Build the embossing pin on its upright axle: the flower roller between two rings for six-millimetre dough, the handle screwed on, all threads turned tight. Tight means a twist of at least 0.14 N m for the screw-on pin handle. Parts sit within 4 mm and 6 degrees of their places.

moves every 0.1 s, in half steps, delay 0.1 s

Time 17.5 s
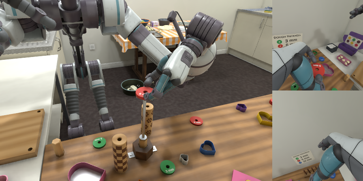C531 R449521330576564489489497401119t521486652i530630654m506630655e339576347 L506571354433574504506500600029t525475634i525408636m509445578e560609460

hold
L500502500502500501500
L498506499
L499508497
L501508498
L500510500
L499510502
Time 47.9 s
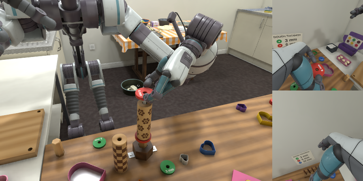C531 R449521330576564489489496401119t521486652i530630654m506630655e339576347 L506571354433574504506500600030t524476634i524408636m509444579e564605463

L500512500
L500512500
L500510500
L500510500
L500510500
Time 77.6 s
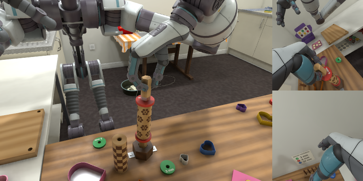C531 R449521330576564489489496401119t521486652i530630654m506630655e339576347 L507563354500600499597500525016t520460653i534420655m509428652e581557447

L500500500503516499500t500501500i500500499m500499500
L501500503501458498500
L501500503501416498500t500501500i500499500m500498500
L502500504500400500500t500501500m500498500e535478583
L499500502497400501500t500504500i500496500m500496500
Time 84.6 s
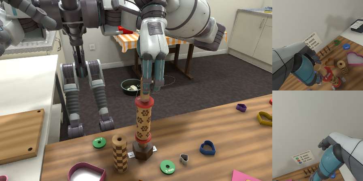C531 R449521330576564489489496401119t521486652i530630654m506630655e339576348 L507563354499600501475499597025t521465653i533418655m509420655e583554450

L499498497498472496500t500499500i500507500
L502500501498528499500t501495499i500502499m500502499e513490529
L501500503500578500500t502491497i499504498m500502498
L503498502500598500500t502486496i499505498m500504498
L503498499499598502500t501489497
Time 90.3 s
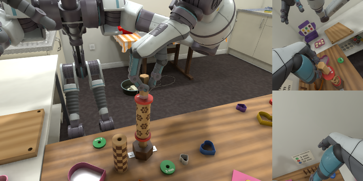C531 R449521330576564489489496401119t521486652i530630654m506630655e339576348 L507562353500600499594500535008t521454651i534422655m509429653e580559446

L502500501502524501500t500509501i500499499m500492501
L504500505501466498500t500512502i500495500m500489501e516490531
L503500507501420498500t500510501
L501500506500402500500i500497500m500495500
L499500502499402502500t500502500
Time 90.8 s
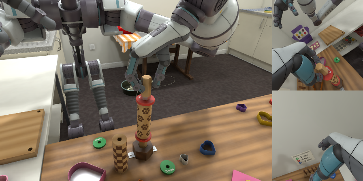C531 R449521330576564490489497401119t521486652i530630654m506630655e339576348 L507563354501600501593499536028t521466653i534417655m509418654e580559446

L498500499497404501500
L499500497497406501500
L498500499497406501500e505494508
L499500502497406501500
L498500499498402499500t500497500i500503500m500502500
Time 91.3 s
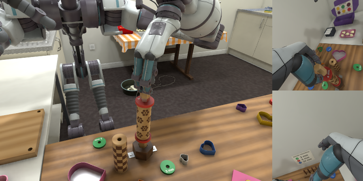C531 R449521330576564489489497401119t521486652i530630654m506630655e339576348 L507563354500600501531499595031t521468653i534416655m509416654e584555456

L499500497498398499500t500494500i500506500m500505500
L498500499498410499500
L498500499499446497500t500495500i500506500m500505500e485484453
L498498499499494497500t501501500i500501500m500505500
L499498502501550498500t501497499i499503499m500501500e519492545
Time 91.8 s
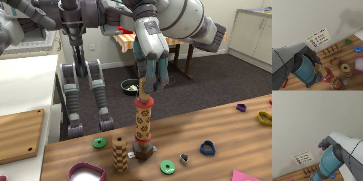C531 R449521330576564489489497401119t521486652i530630654m506630655e339576348 L507563354499600500455500589022t520464653i534421655m509421654e580553443

L501500503501588498500t502492498i499505498m500501499
L503498502499596502500t501487497i499506498m500502498
L503500499499594502500
L501498498499594502500i499508498m500502499
L499498497499594502500m500502500
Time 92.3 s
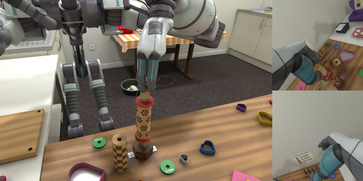C531 R449521330576564489489496401119t521486652i530630654m506630655e339576348 L507563354501600501522499597017t521461653i534421655m509425653e585553456

L501500498501594503500i499509498e493512481
L502498501501594503500i498510498
L502498501502598501500
L500500500502602501500e470504423
L498500499502584501500t501495499i499505499
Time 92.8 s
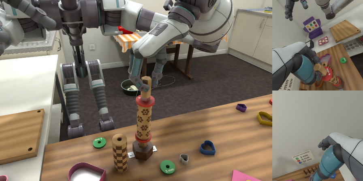C531 R449521330576564489489496401119t521486652i530630654m506630655e339576348 L507563354500600499590500544016t520460653i534421656m509427653e582557449

L500498500501546498500t501500500i501500500
L502498501501492498500t500501500i500499500m500499500e504492505
L501500503501438498500e526484554
L502500504501406498500t500501500i500499500m500498500
L501500503500400500500t501501500m500498500
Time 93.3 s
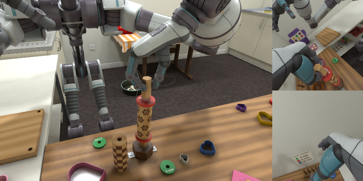C531 R449521330576564490489497401119t521486652i530630654m506630655e339576348 L507563353500600500597500526019t519462653i534419656m509426653e580556445

L497500501499402502500t501505500i500495499m500494500
L498500499496404502500t502506500m500493501
L498500499496406500500i499498499m500494501e506496520
L500502500497404501500t501502500m500496501e491522485
L498500499497402501500t501498500i500502500m500499501
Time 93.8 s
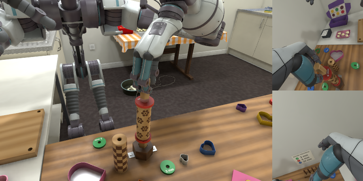C531 R449521330576564489489497401119t521486652i530630654m506630655e339576348 L507563354500600501540499592031t521468653i534414655m509418653e585552458

L499500497498400499500t500495500i500505500m500503501
L498498499498398499500i500505500m500504500
L498498499497428498500t500496500i500506500m500505500
L497498498498470496500t500502500i500506500m500505500
Lt501499500i500501500m500500499
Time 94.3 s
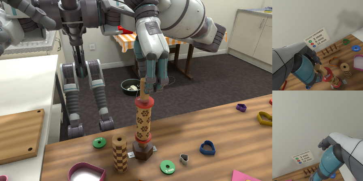C531 R449521330576564489489497401119t521486652i530630654m506630655e339576348 L507563354499600500458499591023t521464653i534420655m509421654e580554444

Lt501494499i499502499m500501499
Lt502488497i499503498m500502498
L500500500500498500500t501489497i499505498m500503499
L500498500500496500500t501490497i499507498m500504499e501490498
L500498500500510500500t501491498i499508498e509484515
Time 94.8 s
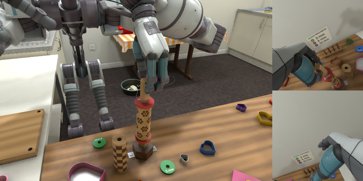C531 R449521330576564489489496401119t521486652i530630654m506630655e339576348 L507563354500600500455500589018t521461652i534420655m509425653e579554442

L500498500500552500500t502492498e524492555
L501498503500588500500
L502498504499600502500
L502498501499598502500
L501498498501596503500
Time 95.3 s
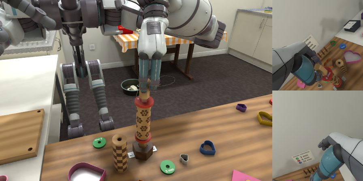C531 R449521330576564489489496401119t521486652i530630654m506630655e339576348 L507563354501600501506499600017t521461652i534420655m509428652e584553454

L499498497501594503500
L499498497501594503500
L500498500501596503500e484514457
L500498500501600503500
L500498500502602501500e470500423
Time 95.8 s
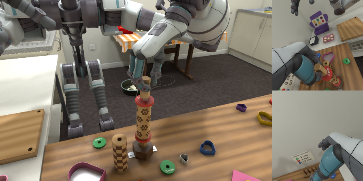C531 R449521330576564489489496401119t521486652i530630654m506630655e339576348 L507563354501600500581500558016t521461652i534420655m509428652e583557452

L498498499501580498500t501496499i499504499
L498498499501542498500t500501500i500501500
L499498502503486499500i500499500m500499500
L501498503503432499500t500501500e528486557
L502498504500404500500i500499500m500498500
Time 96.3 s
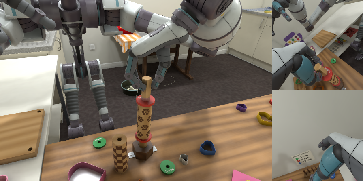C531 R449521330576564489489497401119t521486652i530630654m506630655e339576348 L507563353500600500599500513018t520462652i534419655m509427652e578557441

L502498504497400501500t500502500i500498500m500498500
L499500502499404502500t500504500i500496500m500496500
L498502499499406502500
L498502496497406501500i500499500m500496501e503500514
L498502499497404501500t501501500m500495501e490524482
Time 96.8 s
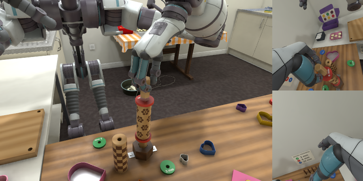C531 R449521330576564489489496401119t521486652i530630654m506630655e339576348 L507563354500600501554499584026t520466652i534415655m509423652e585552457

L500500500497402501500t501500501i500503500m500498502
L500500500498398499500t501497501i500506500m500502502
L498498499499400497500i500506500m500503501
L497498498499430497500t500495500i500507500m500505500e476490433
Lt501497499i499502499m500501499e493484474
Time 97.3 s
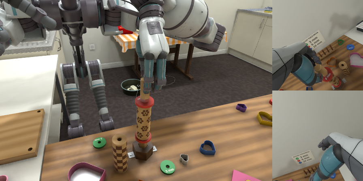C531 R449521330576564489489496401119t521486652i530630654m506630655e339576348 L507563354499600501466499594024t521465653i534420655m509422655e581554446

L500500500499528497500t501494498i499503498m500502498
L501500503498578499500t502490497i499505498m500503498
L502500504500598500500t501490498i499506499m500504499e529504579
L502500501499598502500
L499498497499596502500i499505499m500502500
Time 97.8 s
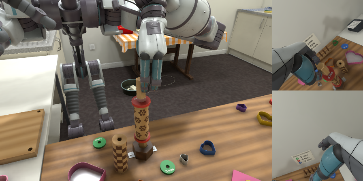C531 R449521330576564489489496401119t521486652i530630654m506630655e339576348 L507563354501600501499499600011t522457651i533424654m509426653e584553453

L498500499501594503500t500496500m500502500
L499500502501594503500t500497500i500506499m500502500
L498500503501594503500t500497499m500503499
L498500503501564503500i500507499m500502500
L498500503501526503500t500501501i500505499m500500501
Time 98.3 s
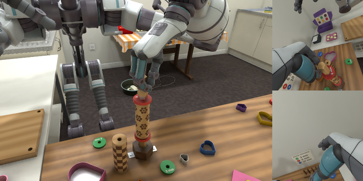C531 R449521330576564489489497401119t521486652i530630654m506630655e339576348 L507563353501600500576499565003t522451651i533424655m509430652e583557453

Lt500504502i500504499
Lt500505502m500498501
L501498503500500500500t500504501i500502499
hold
Lt501502500
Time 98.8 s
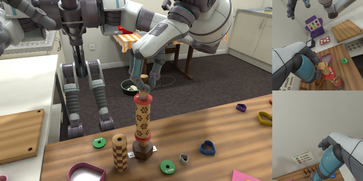C531 R449521330576564489489497401119t521486652i530630654m506630655e339576348 L507562353500600500583500556007t521455652i533425655m509429654e582558451

hold
hold
L500500504500508500500t500501500m500499500
L501500506500516500500t500502500
L501500506502516501500t500502501
L501500506503520499500t500501500
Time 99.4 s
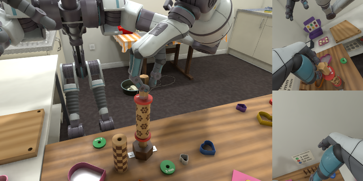C531 R449521330576564489489497401119t521486652i530630654m506630655e339576348 L507562353500600499586500551011t521457652i533424655m509428654e582558450

L500502504501550498500t500501501i500502500m500497501
L501502503500580500500t500502501i500501500m500495501
L502502501500564500500t500506501i500499499m500492501
L503502499503522499500t501508500i500495498m500491500
L502500504503464499500t501507500i500494498e516490531
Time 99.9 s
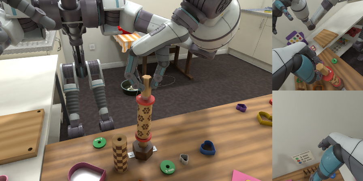C531 R449521330576564489489497401119t521486652i530630654m506630655e339576348 L507563353499600499600501509019t521461654i534421656m509423655e577561440

L500498504501420498500
L500498504498402499500i500499501
L499498502497400501500i500501501
L498500499499404502500
L499500497497406501500
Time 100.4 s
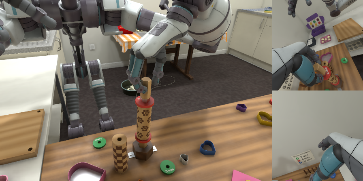C531 R449520330576564489489496401119t521486652i530630654m506630655e339576348 L507563354501600501574499567032t522468654i534415655m509416654e583557453

L499500497497406501500e505494508
L498500499497404501500
L497500501497402501500t500496500i500503500m500503500
L498498499498398499500t500494500i500505500m500505500
L498498499497410498500t500494500i500505500m500505500
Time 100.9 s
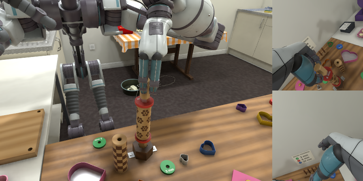C531 R449520330576564489489496401119t521486652i530630654m506630655e339576348 L507563354499600501495499600030t522467654i534417655m509417654e583554452

L497498498497450498500t500495500i500505500m500505500
Lt500498500i500501500m500501500
L502500501501498498500t501494498i499503499m500501499
Lt502490497i499505498m500502498
Lt502488496i499507497m500504498
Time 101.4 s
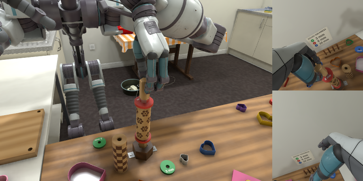C531 R449521330576564489489496401119t521486652i530630654m506630655e339576348 L507562354500600500456500590021t520463654i534420655m509422654e580554442

Lt502490497
L498498499500498500500t502490498i499509498e499490497
L500498500500496500500e503482502
L502498501500530500500t503491498e517488537
L499500502500574500500
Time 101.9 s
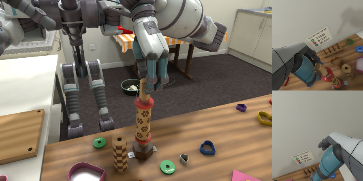C531 R449521330576564489489497401119t521486652i530630654m506630655e339576348 L507563354500600500454500589017t520460653i535419655m509426652e580552442

L501500503500594500500t503490497i498510497m500501500
L503500502499596502500
L501500498501594503500
L499500497501594503500e504506517
L499500497501594503500
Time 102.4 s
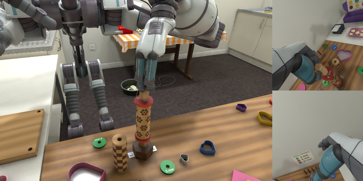C531 R449521330576564489489496401119t521486652i530630654m506630655e339576348 L507563354501600501531499595016t522460653i534420655m509427652e585554457

L502498501501594503500
L502498501501596503500
L500500500502602501500e472512428
L498498499502598501500t501493498i499508498e470498423
L498498499502566501500t500498499i500503499
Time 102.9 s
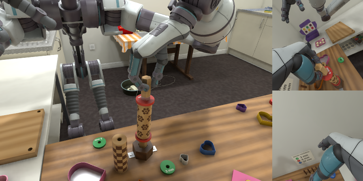C531 R449521330576564489489496401119t521486652i530630654m506630655e339576348 L508563354500600499594500535016t522460653i534420655m509427652e581557447

L498498499500524500500t500501500i500499500
L499498502501466498500m500499500
L501500503503418499500i500499500m500498500
L502500504500402500500t500501500i500499500m500498500
L501500503497402501500t501503500i500497500m500496500e529478575
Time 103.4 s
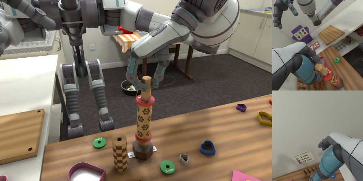C531 R449521330576564490489497401119t521486652i530630654m506630655e339576348 L507563353501600501593499536019t521461653i534418655m509426652e581556447

L497500501497404501500t500506500m500493501
L498500499499406502500m500493502
L498500499497406501500i499500500e498514499
L500500500497404501500i499501500m500497501e486528470
L498502499497402501500t500497501i500504500m500502501
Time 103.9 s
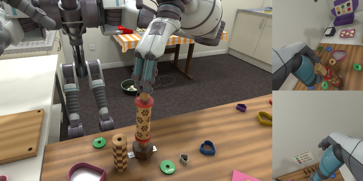C531 R449521330576564489489496401119t521486652i530630654m506630655e339576348 L507562354500600501531499595030t521467653i534415655m509418654e585553457

L498500499498398499500t500496500i500506499m500504500
L498500499499410497500t500495500i500506500m500505500
L498498499499446497500t500499500i500505500m500505500e482482449
L500498500499494497500i500502500m500504500
L502500501501550498500t501496499m500501499e521490549
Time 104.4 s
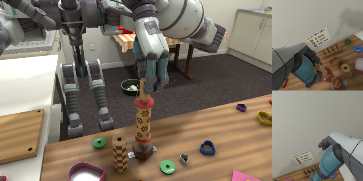C531 R449521330576564489489497401119t521486652i530630654m506630655e339576348 L507563354499600500455500589021t521464653i534421655m509423655e580553443

L501500503501588498500t501491498i499503499m500501499
L503498502500600500500t501488497i499505498m500502498
L502500501499598502500
L501498498498596503500t501490498i499508498m500503499
L499498497501594503500i499509498
